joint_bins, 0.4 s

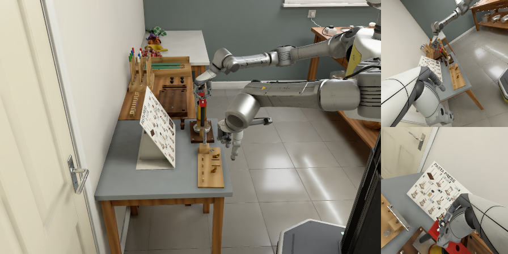R joints 53 40 -50 87 52 -60 22, 766 -162 259, 0 0 -100, 87 50 0, 5, tips 17 36 122, 18 68 123, 7 48 73, -11 45 64. L joints 87 104 -98 119 127 -42 -47, 500 426 373, 0 -1 -100, -50 86 0, 34, tips 13 -16 134, 16 -86 136, 7 -47 80, -11 -43 71. Torso joints 854. Base. Camera 344 1339 1007, 27 -82 -51, -95 -31 0

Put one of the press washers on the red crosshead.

128 128 128 127 129 129 127 0 128 128 128 128 128 128 128 128 128 128 128 128 128 128 128 128 128 128 129 84 128 128 128 128 128 128 128 128 128 128 128 128 128 128 128 128
